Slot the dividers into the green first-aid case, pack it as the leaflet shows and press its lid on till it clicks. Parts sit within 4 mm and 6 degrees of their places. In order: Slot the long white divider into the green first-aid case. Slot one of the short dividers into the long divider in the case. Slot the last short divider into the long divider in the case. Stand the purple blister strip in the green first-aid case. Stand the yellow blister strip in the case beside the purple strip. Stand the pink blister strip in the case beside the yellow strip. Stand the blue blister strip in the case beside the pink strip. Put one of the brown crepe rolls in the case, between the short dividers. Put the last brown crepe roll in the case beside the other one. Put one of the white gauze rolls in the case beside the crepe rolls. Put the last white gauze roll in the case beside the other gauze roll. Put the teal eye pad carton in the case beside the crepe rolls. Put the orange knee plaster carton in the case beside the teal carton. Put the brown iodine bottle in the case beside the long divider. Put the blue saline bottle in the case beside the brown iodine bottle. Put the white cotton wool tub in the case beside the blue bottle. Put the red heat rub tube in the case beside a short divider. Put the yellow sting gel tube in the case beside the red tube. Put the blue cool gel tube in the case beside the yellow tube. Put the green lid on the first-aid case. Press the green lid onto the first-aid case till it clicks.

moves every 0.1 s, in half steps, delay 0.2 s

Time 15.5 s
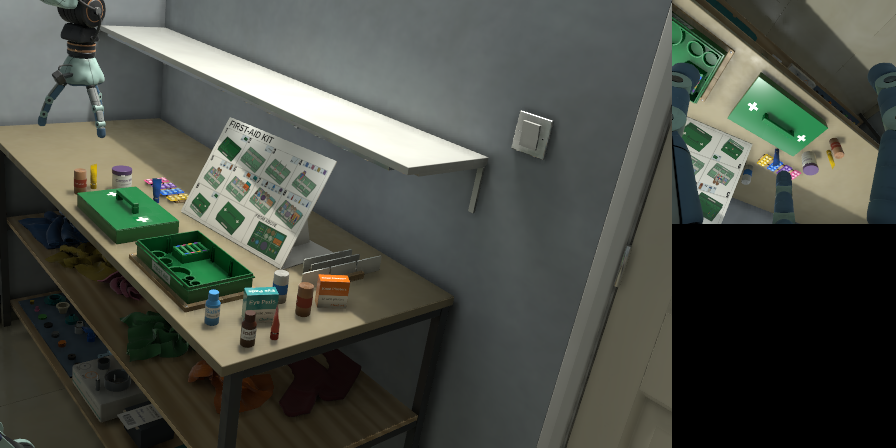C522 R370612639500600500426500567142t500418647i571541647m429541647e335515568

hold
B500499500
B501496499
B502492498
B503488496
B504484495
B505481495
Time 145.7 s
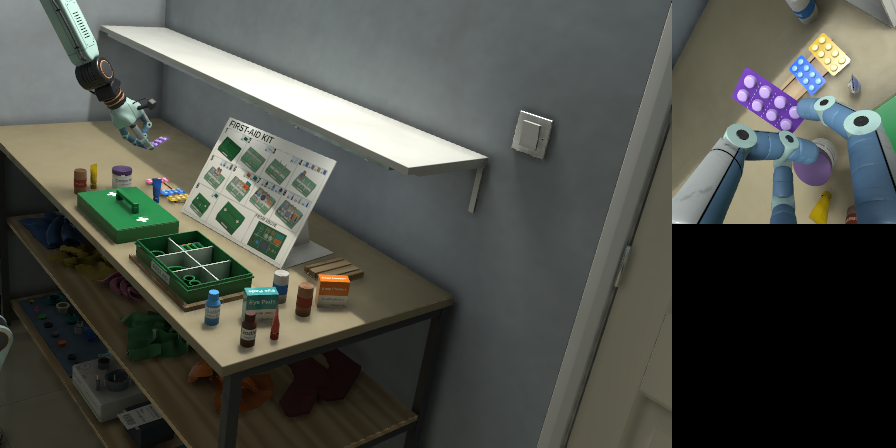C522 R388646734553574541467563430027t500521619i519510647m481510647e306529707

R558498400460436453500
R558502400458438450500
R560502401456440450500
R560502403456442450500
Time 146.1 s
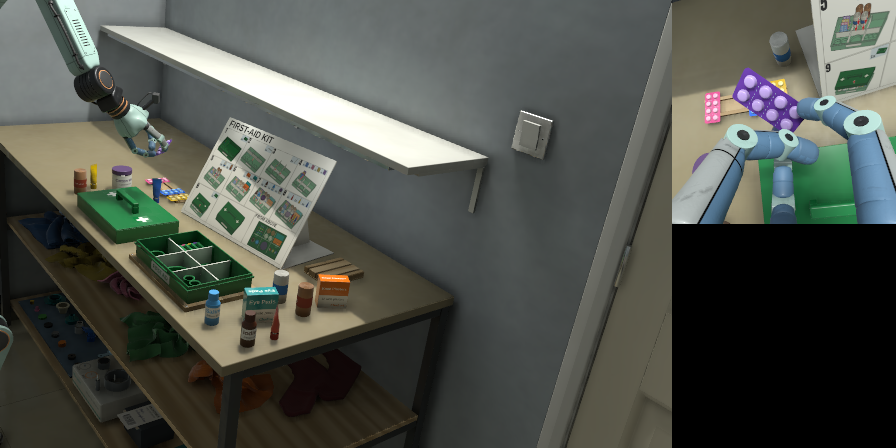C522 R401645712558567547526539412027t500521619i519510647m481510647e314534696

R560502401454442448500
R558502402454446448500
R558502402454448446500
R560502401452448446500
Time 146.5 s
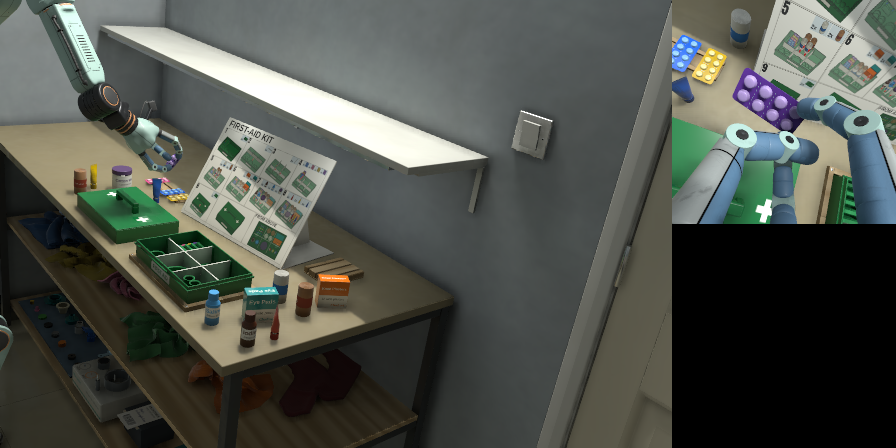C522 R414645690562561550568492427027t500521619i519510647m481510647e322543683

R560502403450450446500
R560502401450452444500
R558504402450454444500
R558510402448456444500
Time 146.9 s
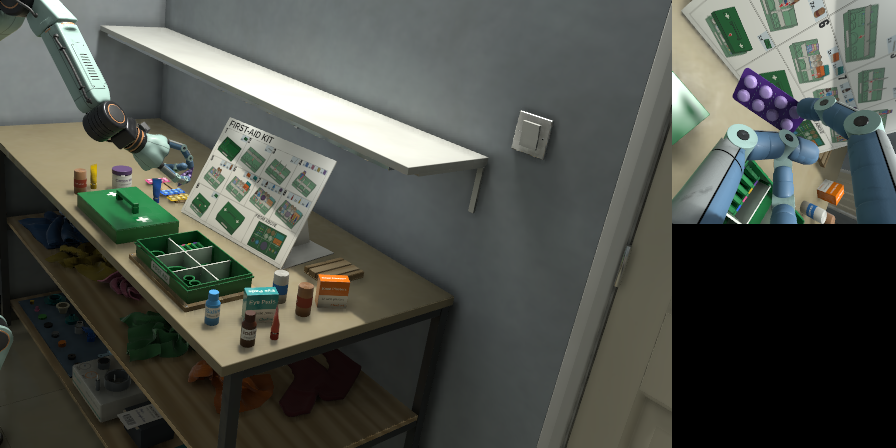C522 R427645668566554553574441468027t500521619i519510647m481510647e329556669

R556520408452460446500
R549536420458466452500
R539554437465474461500
R525566462478486474500
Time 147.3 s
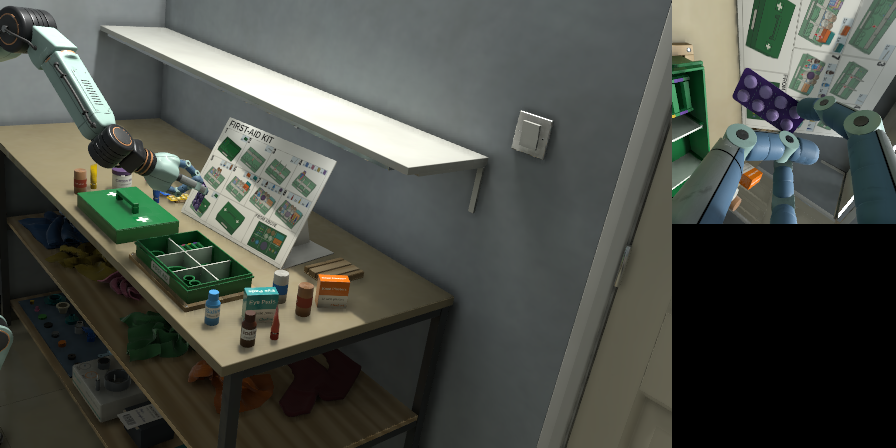C522 R437648650568547556551415510027t500521619i519510647m481510647e333570659

R511566483489494487500
R504558496
R502544500
R500522502
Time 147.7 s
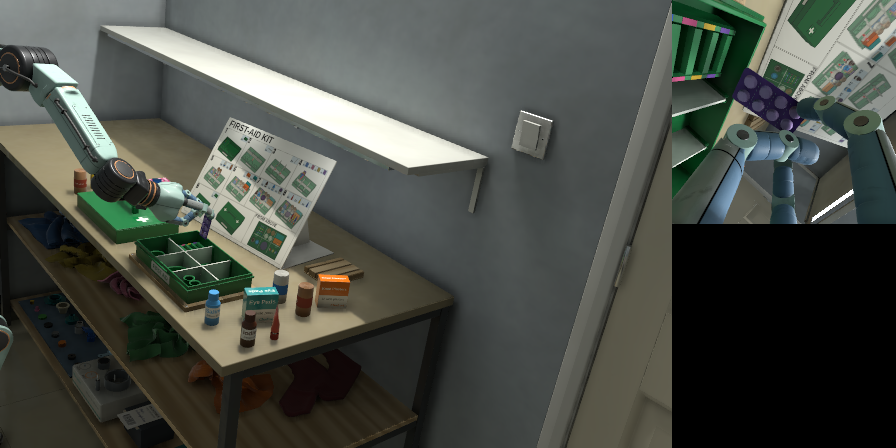C522 R442663643570545556535410528027t500521619i519510647m481510647e337592651

hold
R500500500
hold
hold
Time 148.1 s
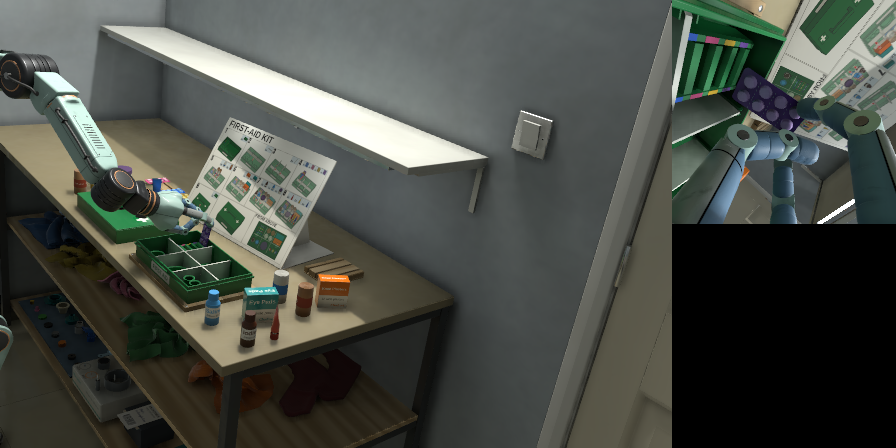C522 R442665643570544556535410528027t500521619i519510647m481510647e337594651

R495504510500500498500
R492506519500500496500
R495504514
R500504504
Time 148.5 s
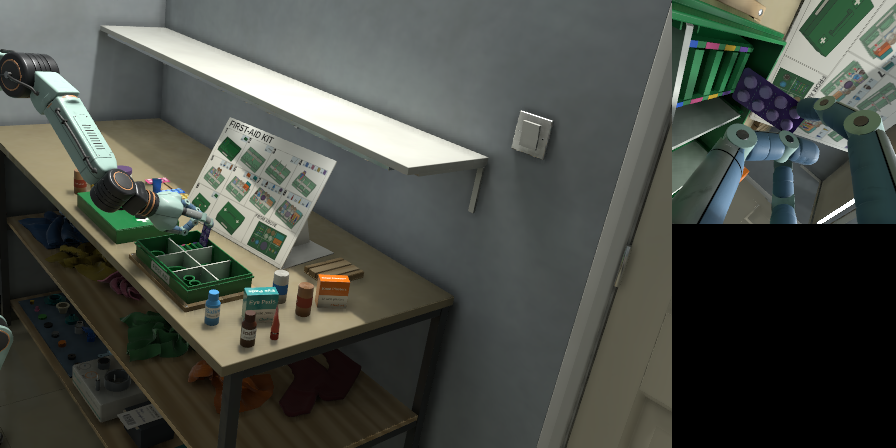C522 R441666645571543556533410528027t500521619i519510647m481510647e337593651

R500514500
R498522500
R494522498
R491520493t500500499
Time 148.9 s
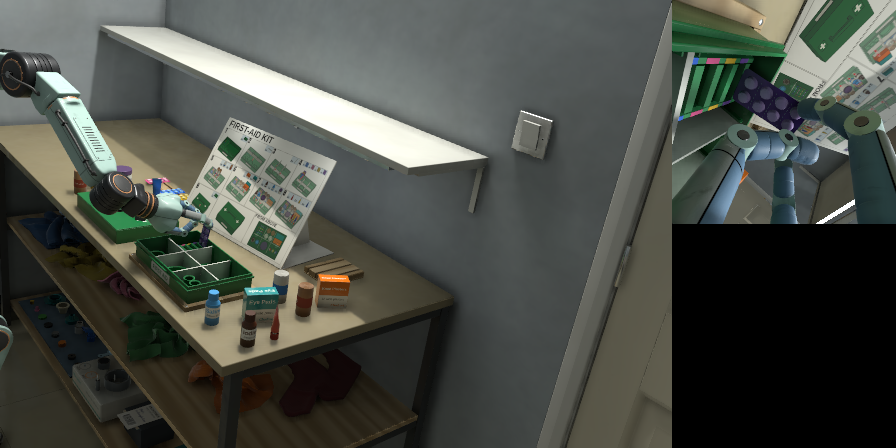C522 R441668645571543556533410528029t500521619i519513647m481512647e337594651

R489516491i494495497m507495497
R487512491t500500501
R491506493m504497499
Ri496497498m504497498
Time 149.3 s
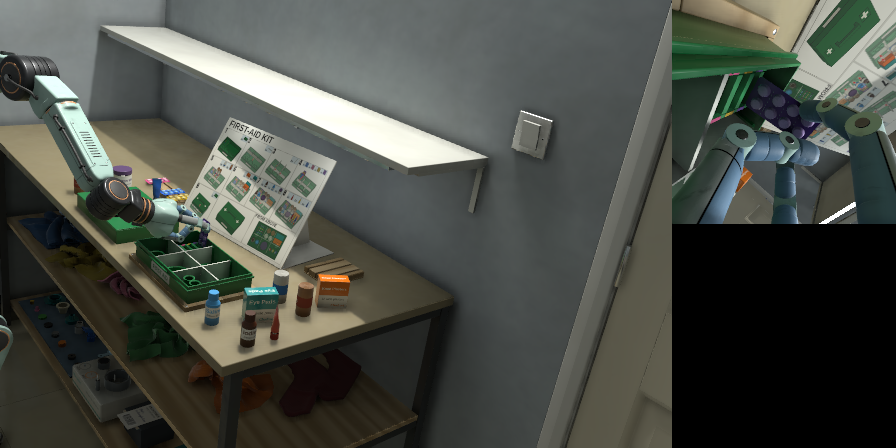C522 R439671644571543556533410527029t500521618i519513647m480513647e337595650

R500502500t500500499i497500499
hold
Ri503501499m497502500
hold
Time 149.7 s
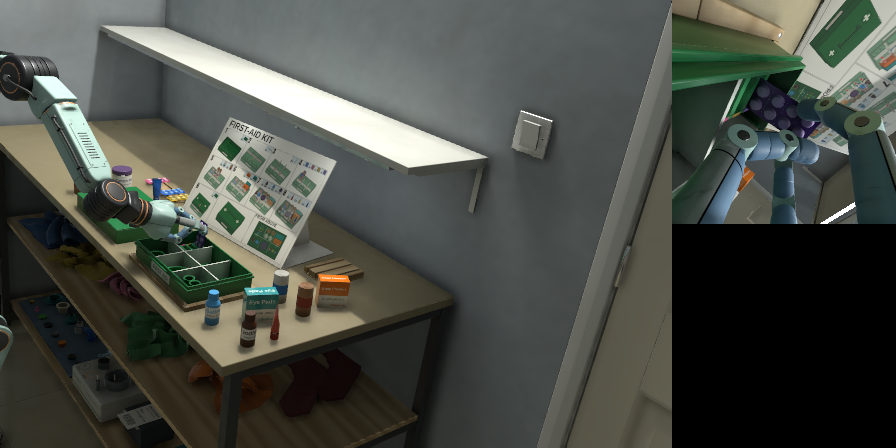C522 R438672643571543556533410527028t500522618i519511647m480511647e337595650

Rt500500501i503501499m497501499
Ri504502500m497502499
Ri504503501m496502500
Rt500500499i504503501
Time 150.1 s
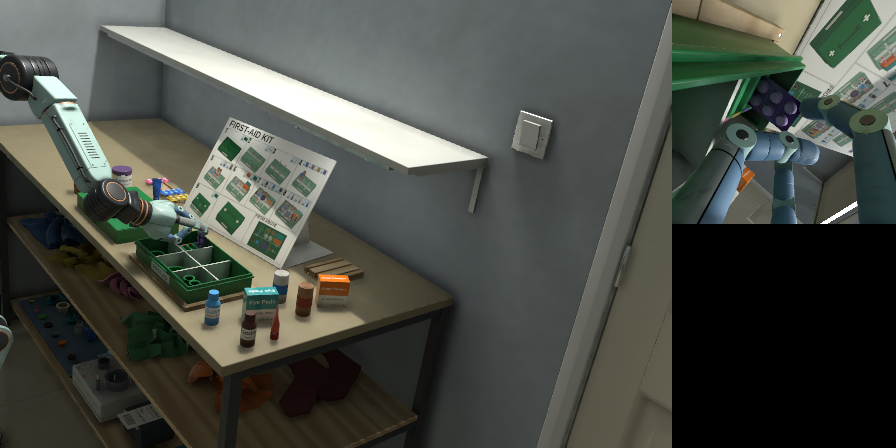C522 R438671643571543556533410528032t500521619i522512646m477513646e337595650

Rm498502501
hold
hold
Rt500500501
hold
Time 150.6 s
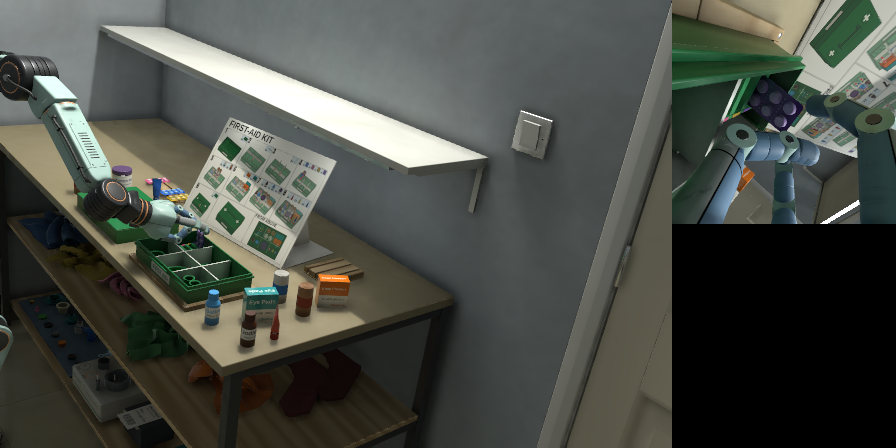C522 R438671643571543556533410528038t500522618i526515647m474515647e337595650

Rt500500501
Rt500500499
R500496500
R500470500
R498444504504504504500
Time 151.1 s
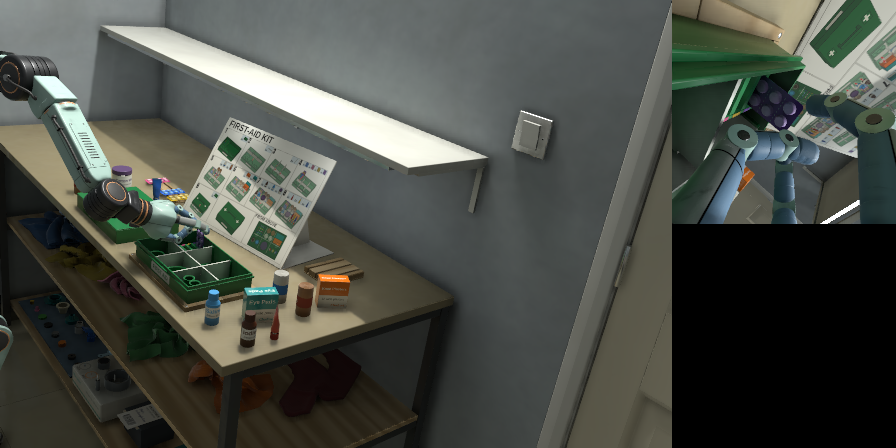C522 R438671643571543556533410527038t500522619i526515647m474515647e337595650

R490428525516512521500t500500501
R484430549531522543500t500500502
R479454566540534557500
R476480576545542566500t500500499
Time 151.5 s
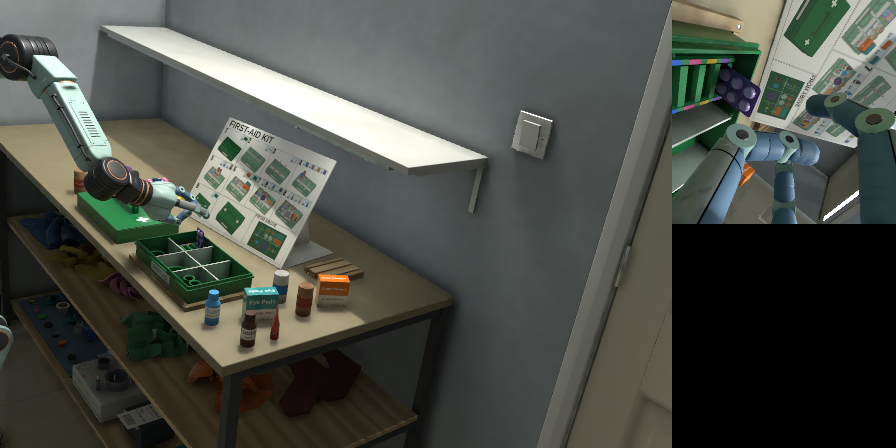C522 R436658649569547555549414513038t500521619i526515647m474515647e335579655

R473494580545546568500t500499500
R473498580543548566500t500500499
R471498584541552566500
R471498586539556565500t500500501
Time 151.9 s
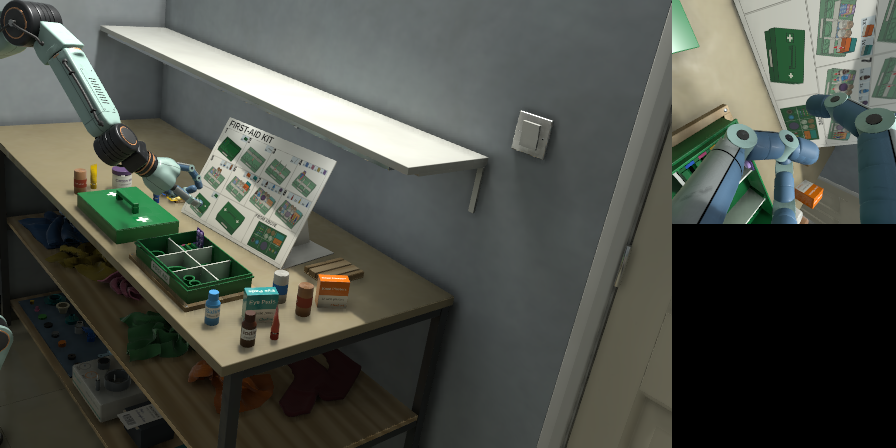C522 R431655666559562552580451466038t500521619i526515647m474515647e334564667

R469498588535560563500
R469498590533562561500
R468498592532566557500t500500499
R470498594528570554500
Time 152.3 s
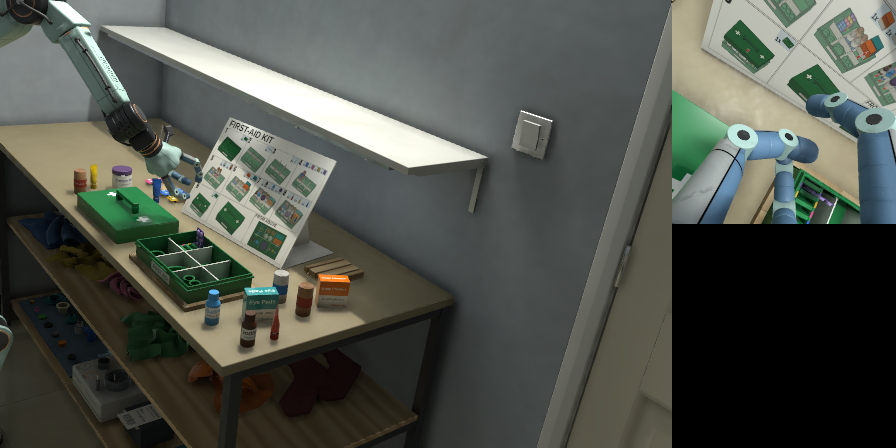C522 R424656685549574547567503426038t500521620i526515647m474515647e331554680

R468498596526572552500
R466498596526574548500t500500499
R466498596525576542500t500500499
R468498598523578540500t500500501
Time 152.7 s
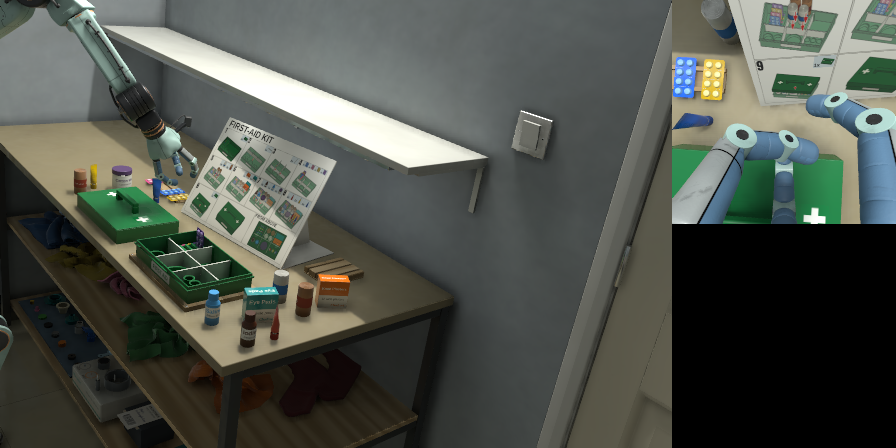C522 R416656706541583539512537408038t500521619i526515647m474515647e327547694

R466500600523578536500t500500501
R466508598524576530500t500500499
R471536582520566524500t500500499
R479564559515548517500t500500499
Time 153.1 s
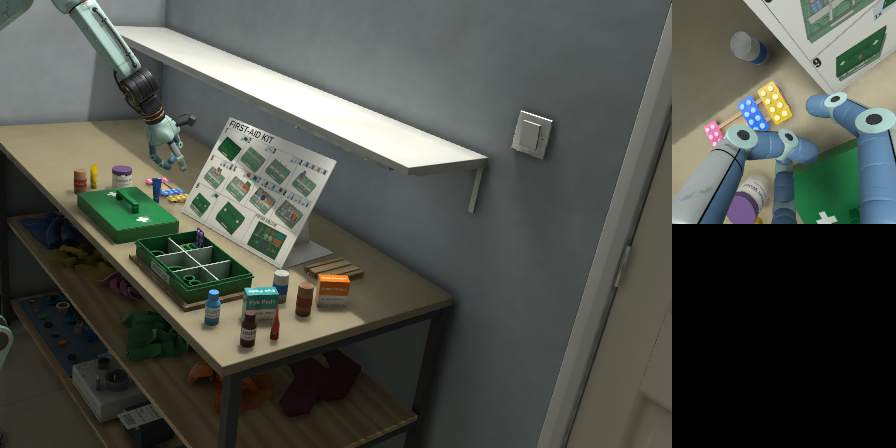C522 R409656727538587531451548427038t500521619i526515647m474515647e322542707

R489576531509528511500
R495574512504512504500t500500501
R498566502t500500502
R498552500500500500500t500500501
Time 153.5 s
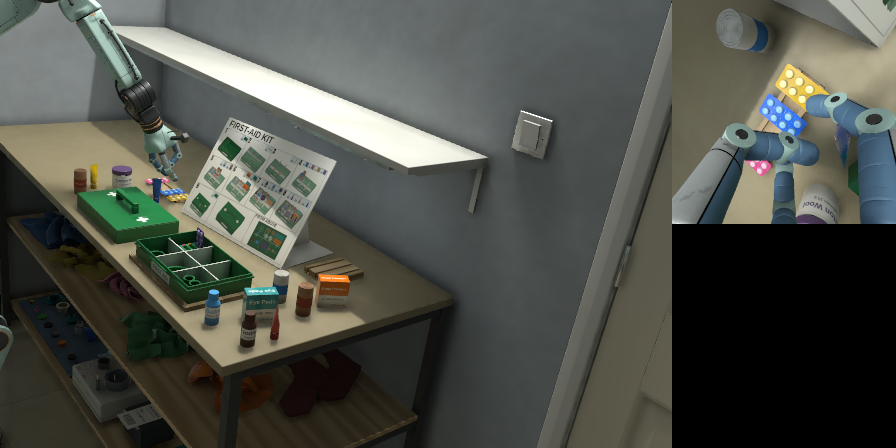C522 R406672735537588529431547445038t500521618i526515647m474515647e328550713

R500528500t500500499
R500508500t500500499
Rt500500499
hold
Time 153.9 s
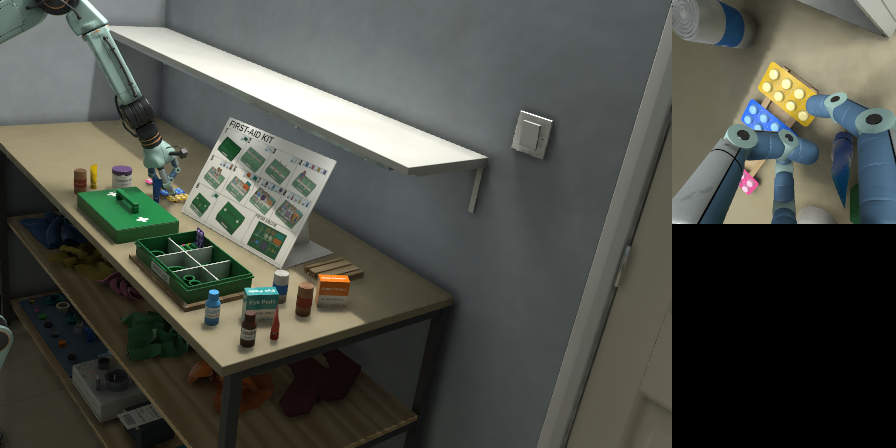C522 R406679736537588529431547445038t500521618i526515647m474515647e331554713

R500500498t500500501
R505508490
R507516483502500502500
R507520487t500500499
R503522492
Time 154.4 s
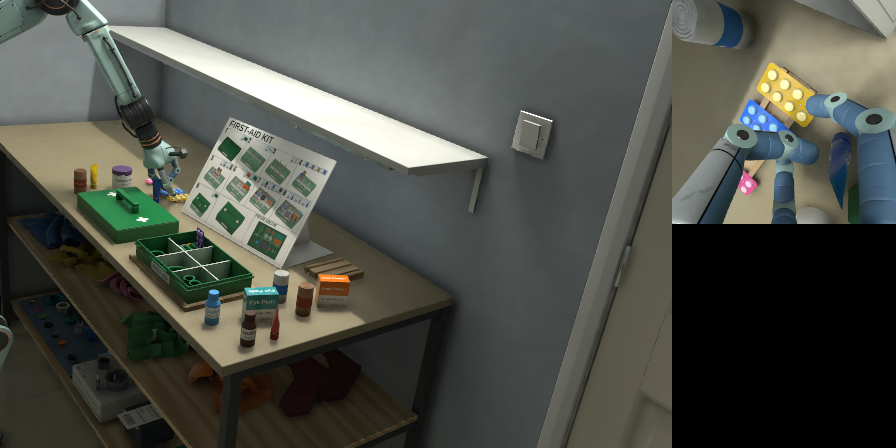C522 R406680734537588529431547445038t500521619i526515647m474515647e332556712

hold
R500504500
Rt500500501
Rt500500502
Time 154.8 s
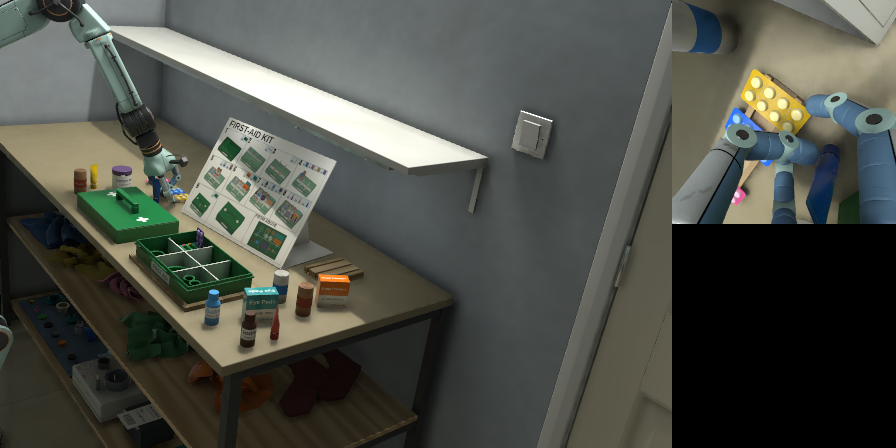C522 R407683733537588530431547445038t500522618i526515647m474515647e334558712

Ri497498500m503498500
Rt500500499i498498501
Rt500500499i497498500
Ri497498500m503498500
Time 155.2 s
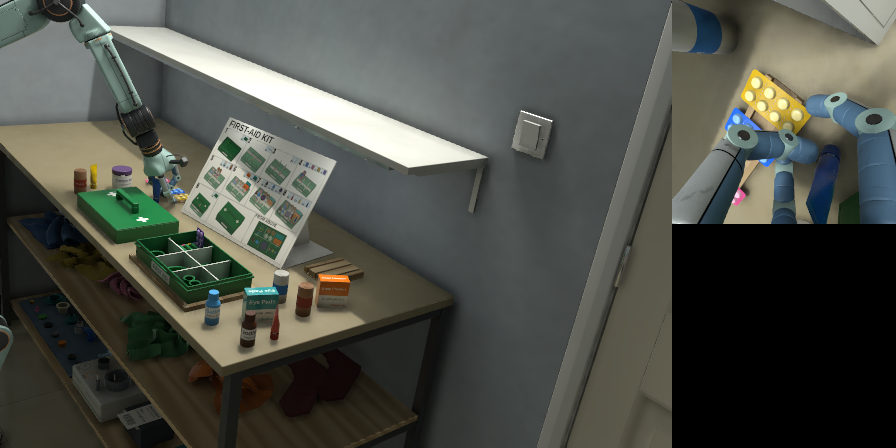C522 R407683733537588530431547445038t500521620i525515647m475515647e334558712

Ri496498500m503498500
Ri496499500
Rt500500501i496498500m504498500
Ri496498499
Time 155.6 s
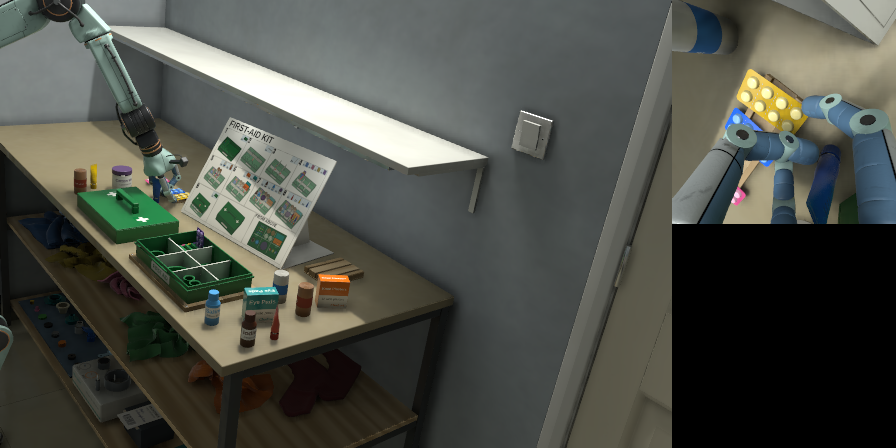C522 R407683733537588529431547445032t500522619i522512647m478512647e334558712

Rt500500499
Rm504499499
Ri496499498m505498498
Ri495499498
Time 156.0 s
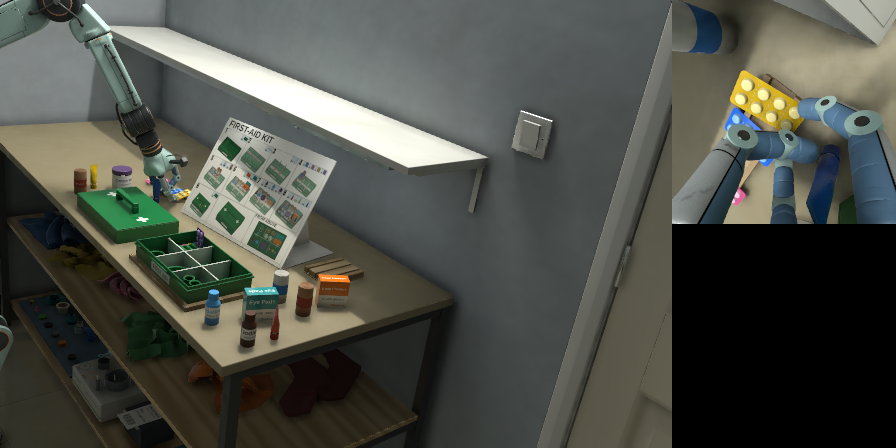C522 R407683733537588529431547445029t500522619i520511647m480511647e334558712

Rt500500501i494499498m505499498
R500498500t500500502i493499498m506500498
R500480500i493500498
R502454500
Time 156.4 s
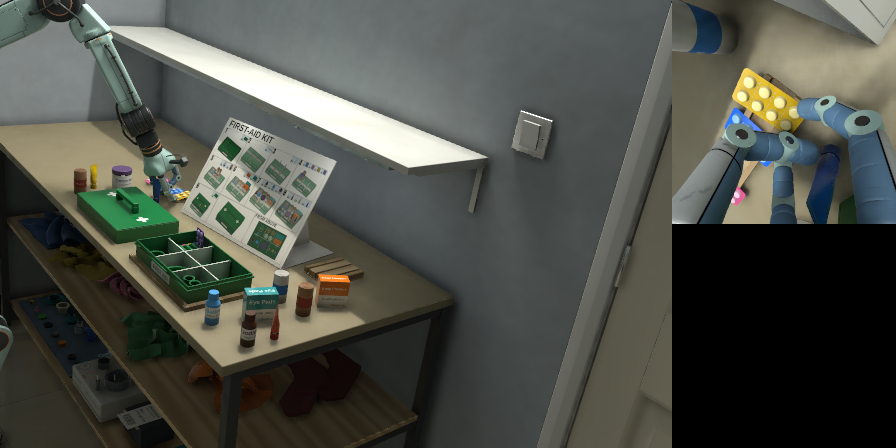C522 R407683733537588529431547445028t500521618i519510647m481510647e334558712

R502428500
R500412502500498500500
R500404498500496500500
R504400494498494498500
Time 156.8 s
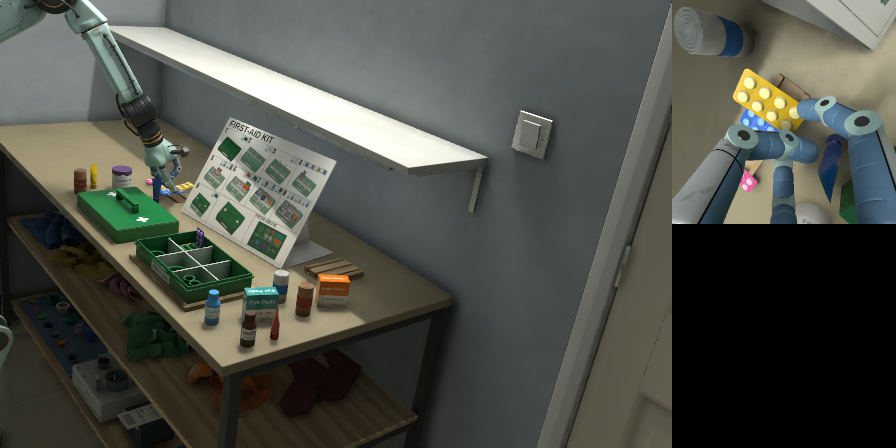C522 R407671733537588529431547445028t500522620i519511647m481511647e327549711

R510402477495482494500
R518408455491464487500
R524436432486446481500
R529474414480432474500
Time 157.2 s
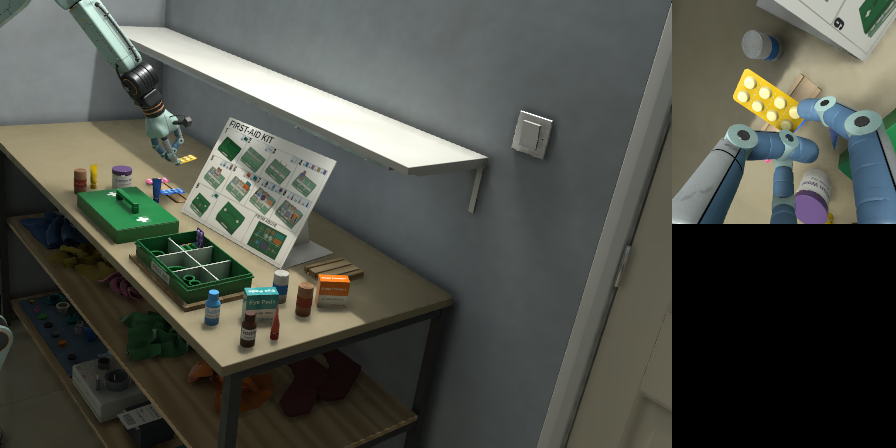C522 R408650729537588531439548437028t500521620i519511647m481511647e318539707

R534498406477426468500
R534502406477424464500
R532502408477426460500
R530502408477426458500
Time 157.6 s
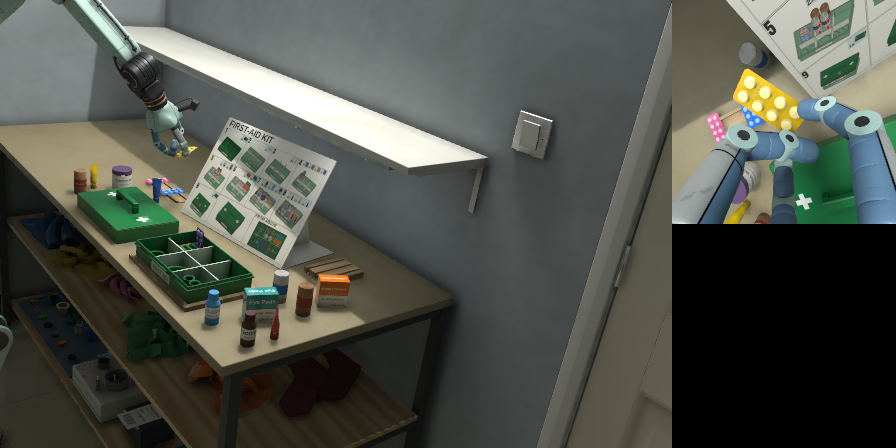C522 R414644713538585535481545413028t500522620i519511647m481511647e320540699

R529502410476428454500
R529502412476432450500
R529502414472434448500
R527502414470436445500
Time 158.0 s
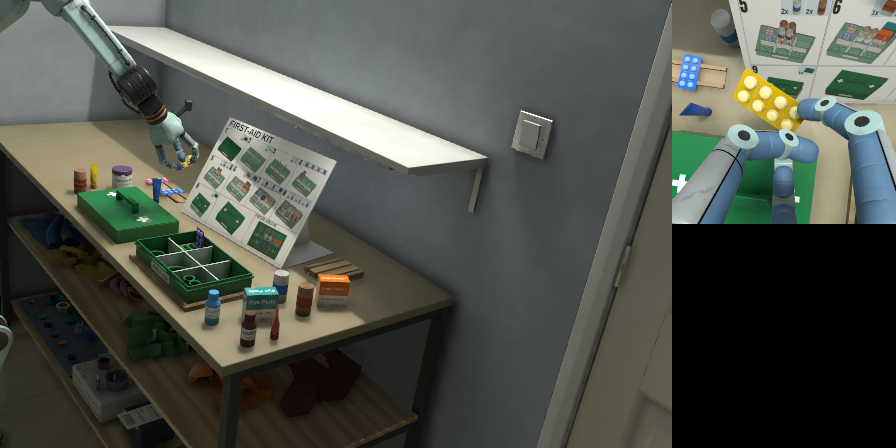C522 R421644693543579543543524413028t500521620i519511647m481511647e325546687

R527504416468440443500
R527504418467442441500
R527504420465444439500
R527502420461446437500
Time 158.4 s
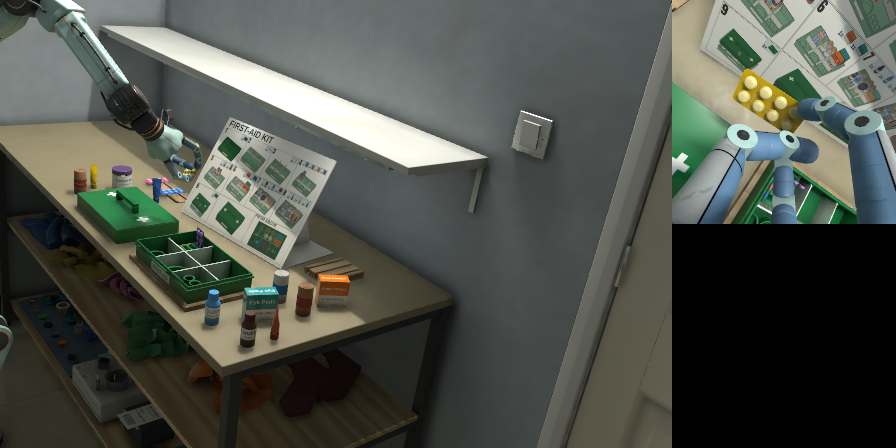C522 R428644672553568550582475448028t500522620i519511647m481511647e330556672

R524502424459452434500
R524504426457454434500
R524522430457460436500
R521544436460466443500
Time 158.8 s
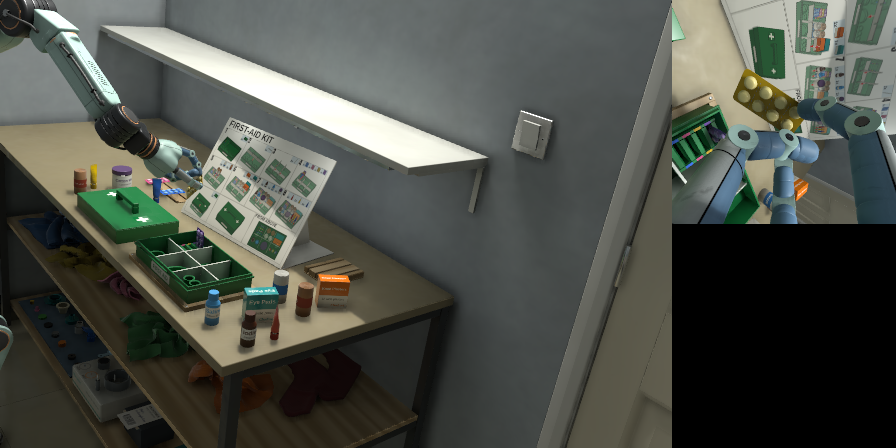C522 R433644657562558554573433488028t500522620i519511647m481511647e331563663

R516564455471476458500
R508570477486488477500
R503566492493496491500
R500552500
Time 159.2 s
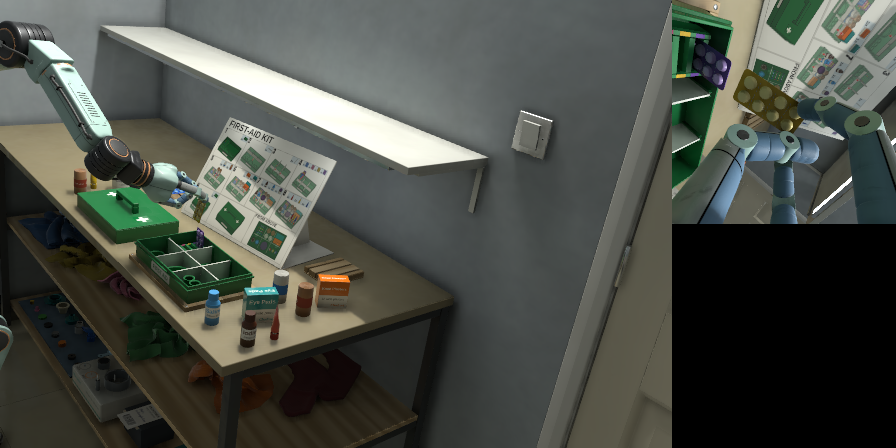C522 R438654643569545556537411526028t500522620i519511647m481511647e335583651

R498534502500502500500
hold
hold
hold
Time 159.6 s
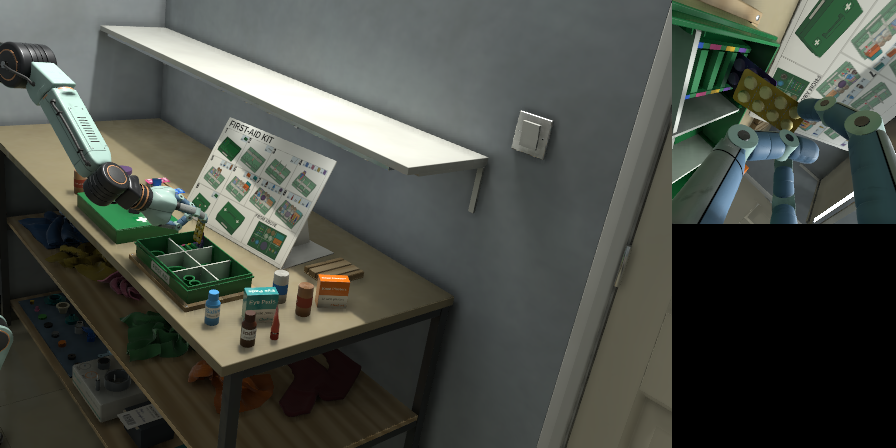C522 R438664643570545556535411528028t500522620i519511647m481511647e336588651

R496504500500500498500
R492510499
R494524500500502498500
R496534500
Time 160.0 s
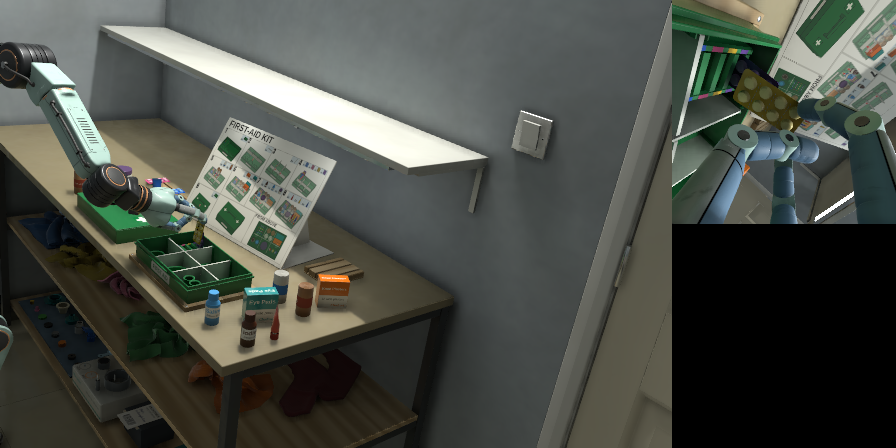C522 R437664642570544556534410528028t500521620i519511647m481511647e336588650

R496530498500500500500
R493520493
R489512491
R487506489
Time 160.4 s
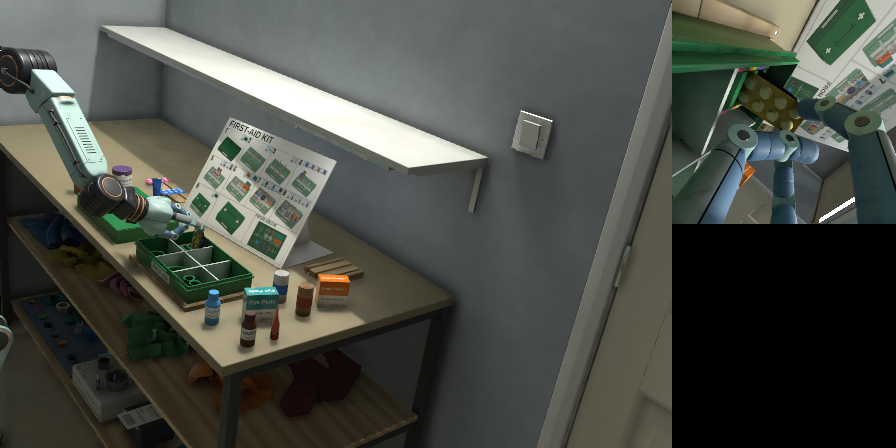C522 R436670642571544555534410527028t500522620i519511647m481511647e336592649

R491502491
Ri496499499m504499499
hold
Rt500499499
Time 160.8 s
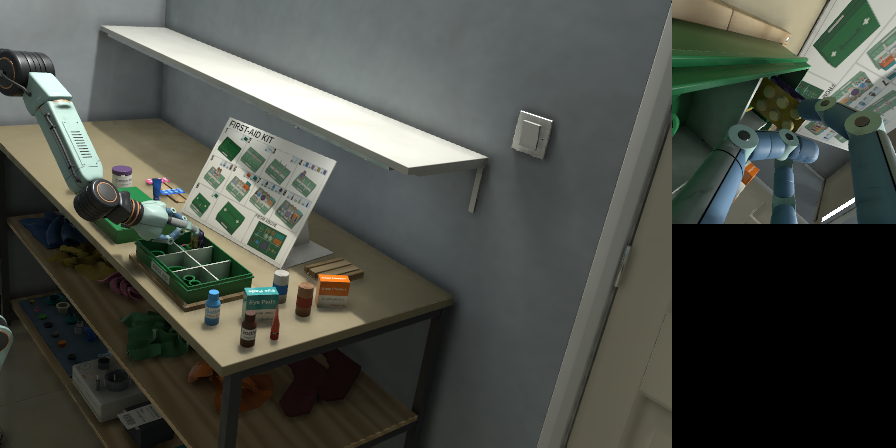C522 R434672640571544555534410527029t500521620i519511647m480511647e335592648

Rt500500499i503501499m497502499
hold
Ri502502499
Ri503502500m496502500
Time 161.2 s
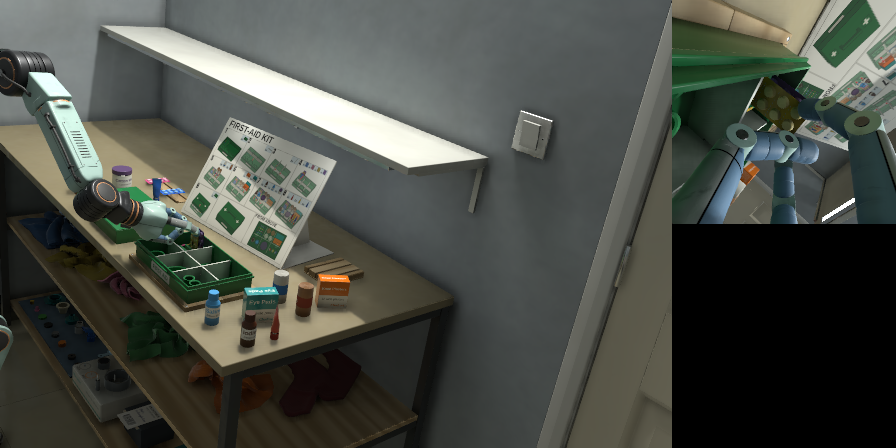C522 R434672640571544555534410527029t500521619i520511647m480511647e335592648

Rt500500499i504502500m496502500
Ri504502500m497502500
Rt500500499
hold
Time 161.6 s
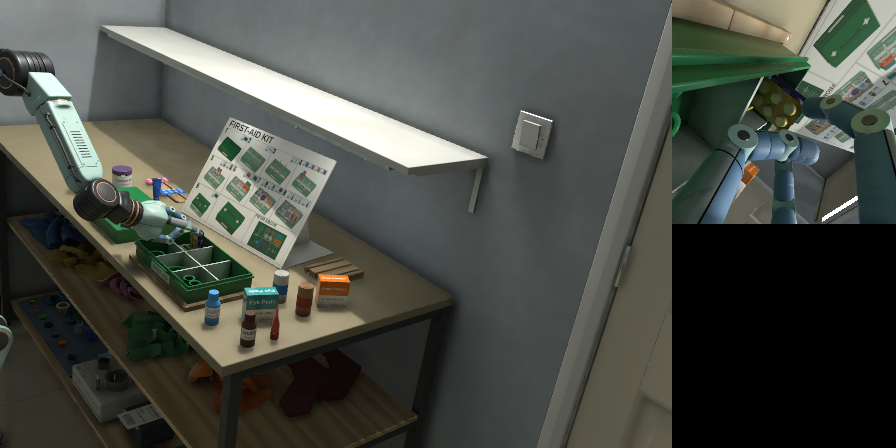C522 R434672640571544555534410528035t500522619i523513646m475514647e335592648

Rt500500501
Rt500499502
hold
Rt500500499
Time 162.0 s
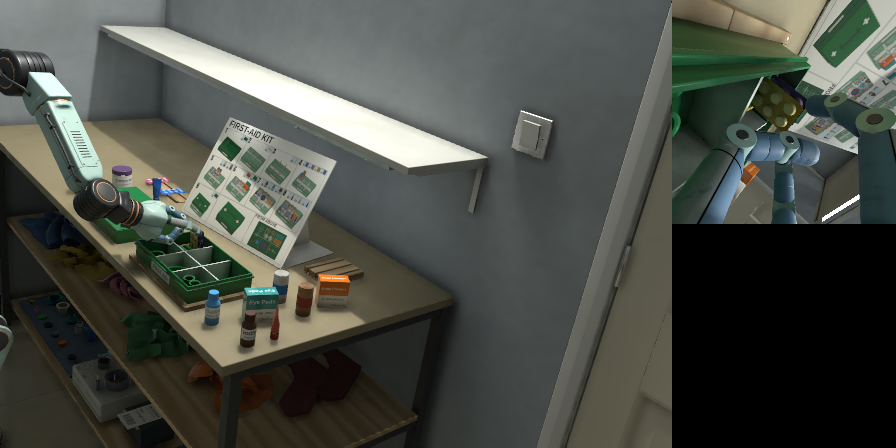C522 R434672640571544555534410528038t500521619i526515646m474515647e335592648

hold
R500496500
R500472502
R497444508504502504500t500500501
R483432537516512519500t500500502
R470436570531524535500
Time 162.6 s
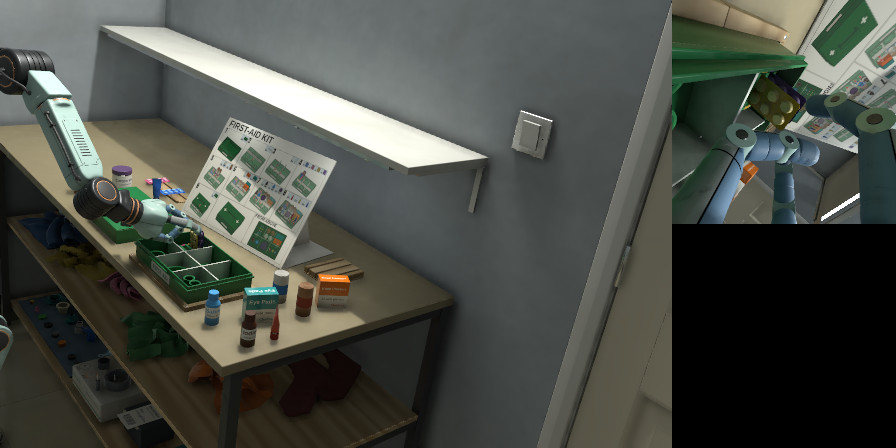C522 R434667641571544555534410527038t500521618i526515646m474515647e335587649

R460456597540534547500t500500499
R455478615548540556500t500500499
R450490620551546560500
R450496620549548558500
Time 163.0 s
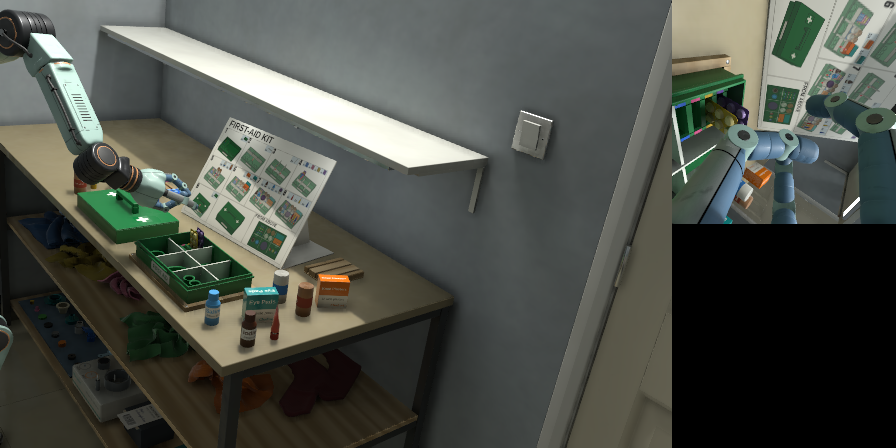C522 R428657654569549553556417502038t500521619i526515646m474515647e333569658

R450498622547550558500
R450498622547552558500t500500501
R450498620546554556500
R450498620544558556500t500500499
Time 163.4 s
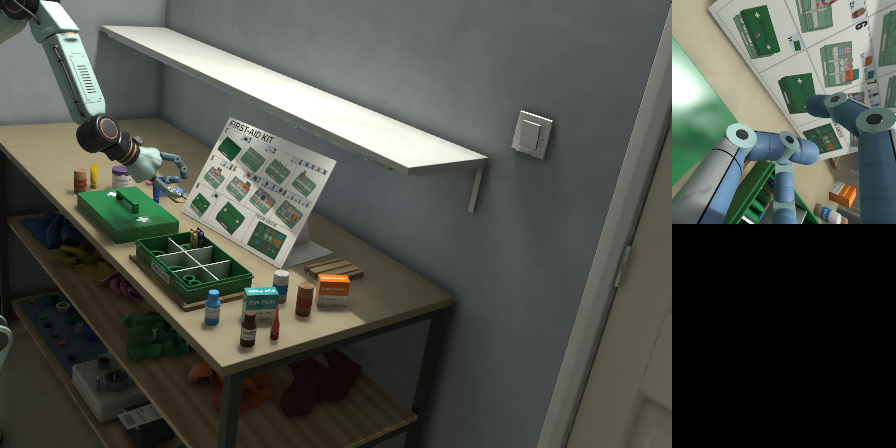C522 R416655683564560549576463446038t500521619i526515646m474515647e327549680

R450498620544560554500t500500499
R450498620542562552500
R450500618540562551500
R450498620538566549500
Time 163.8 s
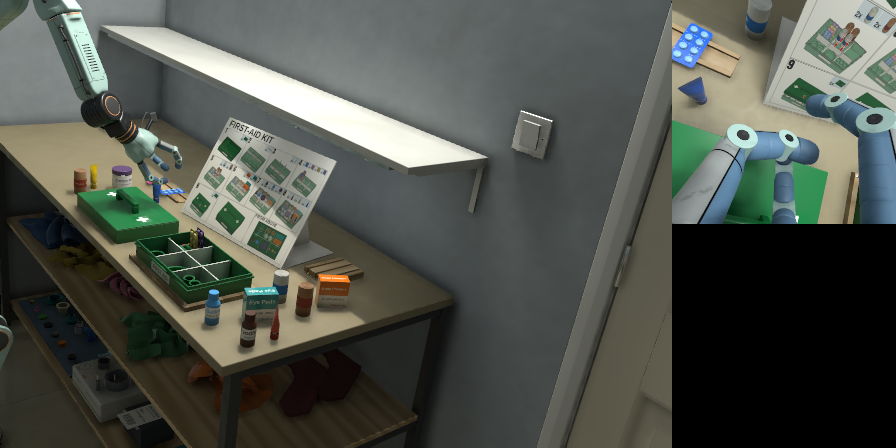C522 R405655710558569544548515414038t500521618i526515646m474515647e321540697

R450498620538568549500t500500501
R452500617536568547500
R455508613533568543500t500500499
R457518611529566540500t500500499
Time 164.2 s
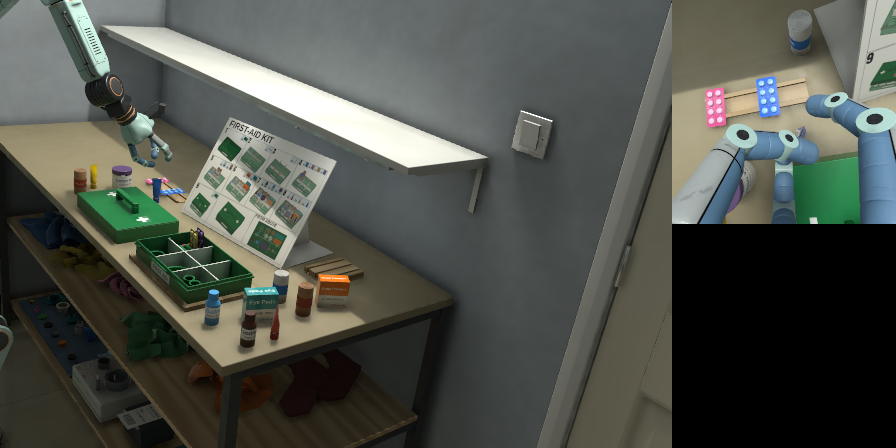C522 R396655733551576540499547412038t500521619i526515646m474515647e315536708

R463536589523554534500t500500499
R470556568518544526500
R481568543511528515500t500500501
R490570519505512506500
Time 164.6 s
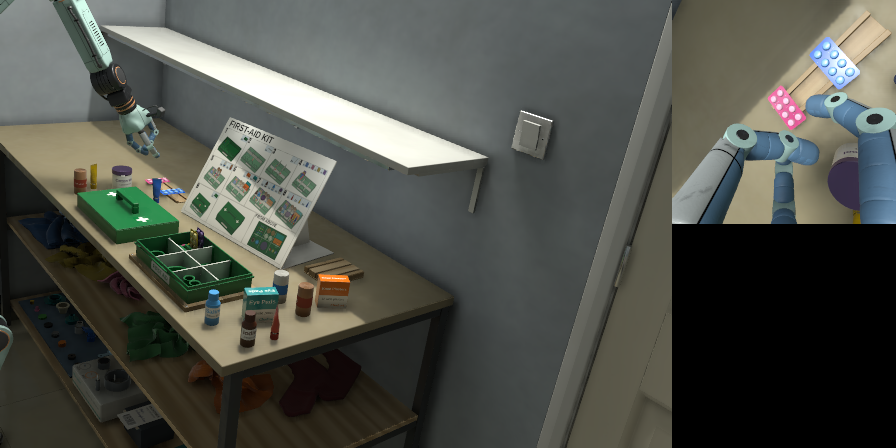C522 R385662758544583534442556440038t500522618i526515646m474515647e313539723

R498564506
R500550502502500502500t500500499
R498528500
R500508500
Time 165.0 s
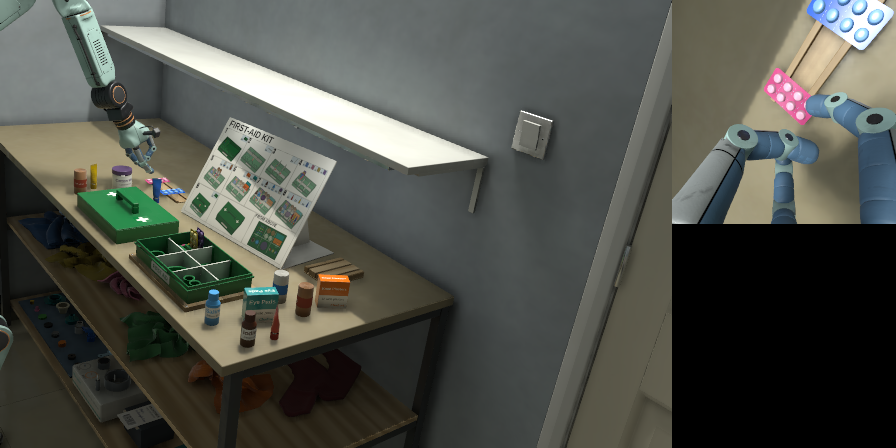C522 R384674762543584533434555448038t500521619i526515646m474515647e319545727

R500500498
Rt500500501
Rt500500502
hold
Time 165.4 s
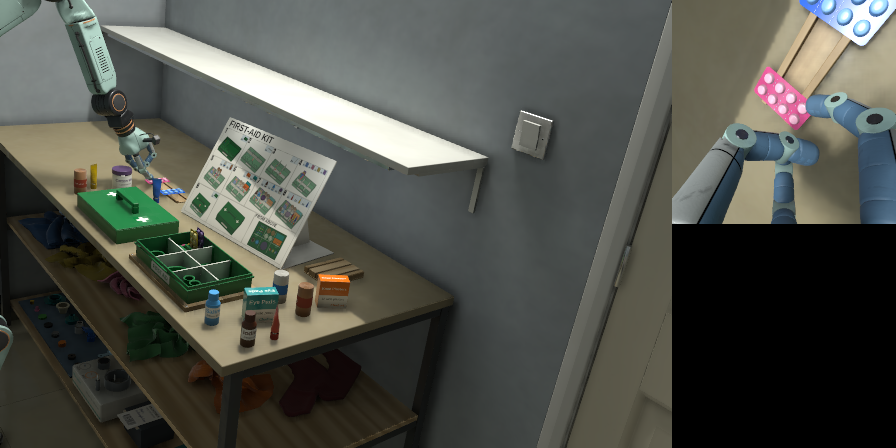C522 R384678762542584534434554448038t500521618i526515646m474515647e321548728

R502506502500502498500t500500499
R504514504500504498500t500499499
R504520504500504500500t500500499
R502520502
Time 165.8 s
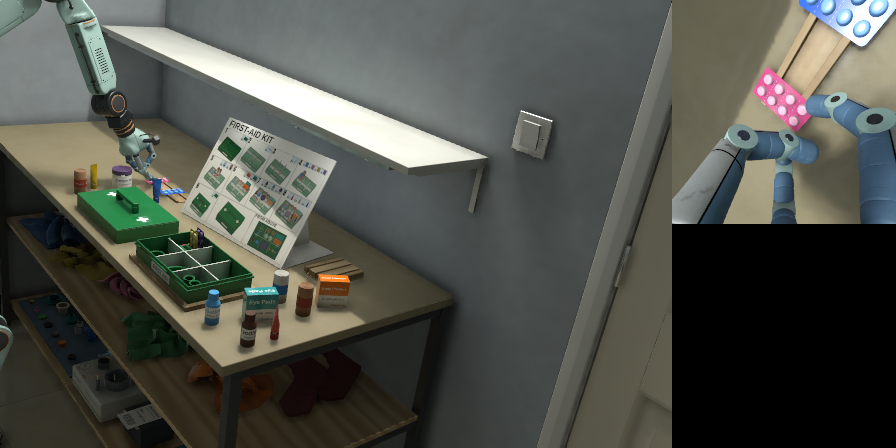C522 R384680762544584533434555449038t500521619i526515646m474515647e322549729

R500516500500502500500
Rt500500501
hold
Rt500500499
